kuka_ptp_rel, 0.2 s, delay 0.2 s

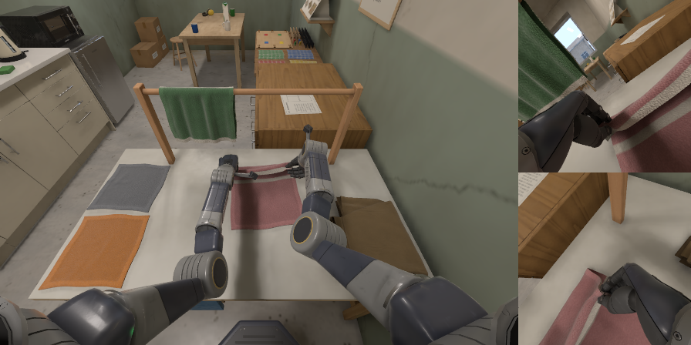R joints -17 54 43 37 -26 -57 79, 722 -130 896, 36 64 -68, 30 -76 -57, 0, tips 15 43 124, 22 53 126, 3 49 126, -12 47 122, -28 49 109. L joints -25 40 33 44 -27 -21 8, 723 106 869, 37 0 -93, -93 -1 -37, 0, tips 13 -37 124, 22 -50 126, 3 -51 126, -12 -47 121, -28 -49 109. Torso joints 676. Base. Head 0 48. Camera 114 0 1535, 67 0 -75, 0 -100 0

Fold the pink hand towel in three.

R: PTP_REL {A1 -0.21, A2 -0.95, A3 0.16, A4 0.38, A5 0.13, A6 -0.66, A7 0.00}
L: PTP_REL {A1 -0.39, A2 0.06, A3 0.39, A4 -0.07, A5 -0.67, A6 -2.21, A7 0.71}
L: GRIP(0.3)
